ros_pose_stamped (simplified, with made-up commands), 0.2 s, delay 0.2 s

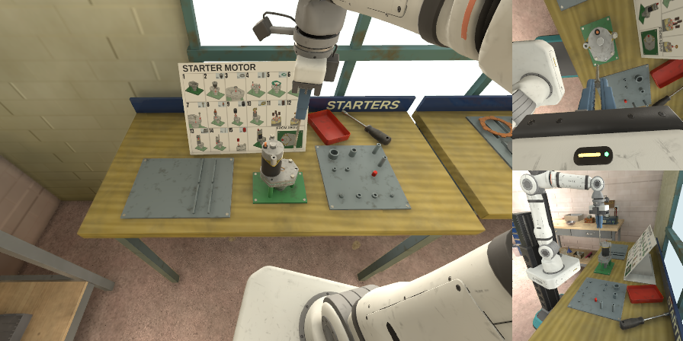R 393 165 313, 0 0 -100, 100 2 0, 9. Camera -3 167 605, 60 14 -79, 23 -97 0
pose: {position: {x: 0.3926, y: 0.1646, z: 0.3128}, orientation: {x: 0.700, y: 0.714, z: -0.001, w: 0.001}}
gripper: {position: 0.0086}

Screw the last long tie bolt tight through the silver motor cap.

pose: {position: {x: 0.3685, y: 0.2050, z: 0.3157}, orientation: {x: 0.588, y: 0.809, z: 0.002, w: 0.000}}
gripper: {position: 0.0005}
